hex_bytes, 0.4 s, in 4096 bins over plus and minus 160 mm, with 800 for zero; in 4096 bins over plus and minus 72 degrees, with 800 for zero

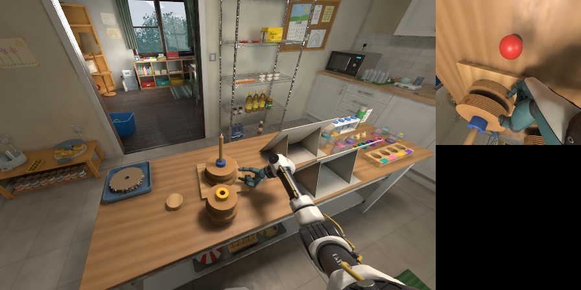R 120 614 568, -95 8 30, 8 100 -3, 27, tips 15 20 124, 15 80 125, 7 43 74, -10 41 66, -22 39 59. Base. Head -20 36. Camera 706, 0 60 80, 100 0 0

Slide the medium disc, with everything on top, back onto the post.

41D89A7687D15D17BAC477F77DA8038007F67FC8007FF80D8018008038097FF7F9800800800800800
